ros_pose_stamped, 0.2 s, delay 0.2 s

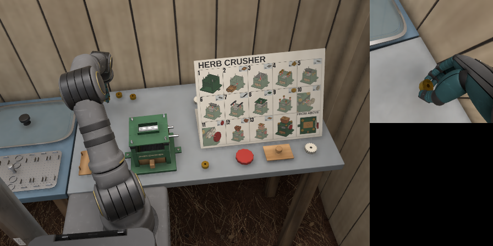R 559 108 83, -20 -6 -98, 93 30 -21, 17, tips 13 23 104, 17 53 106, 4 51 105. Base. Camera -371 -164 956, 66 0 -75, -6 -100 -5
pose: {position: {x: 0.5587, y: 0.1082, z: 0.0830}, orientation: {x: -0.587, y: -0.803, z: 0.085, w: 0.064}}
gripper: {position: 0.0169}
thumb: {thumb_x: 0.0129, thumb_y: 0.0228, thumb_z: 0.1043}
index: {index_x: 0.0174, index_y: 0.0531, index_z: 0.1055}
middle: {middle_x: 0.0037, middle_y: 0.0514, middle_z: 0.1053}
base: {forward: 0.0000, left: 0.0000, turn_left: 0.000}

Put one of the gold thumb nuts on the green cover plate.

pose: {position: {x: 0.4896, y: 0.0623, z: 0.1237}, orientation: {x: -0.184, y: -0.977, z: 0.107, w: 0.024}}
gripper: {position: 0.0024}
thumb: {thumb_x: 0.0139, thumb_y: 0.0386, thumb_z: 0.0996}
index: {index_x: 0.0169, index_y: 0.0421, index_z: 0.1021}
middle: {middle_x: 0.0040, middle_y: 0.0457, middle_z: 0.1031}
base: {forward: 0.0000, left: -0.0001, turn_left: 0.000}
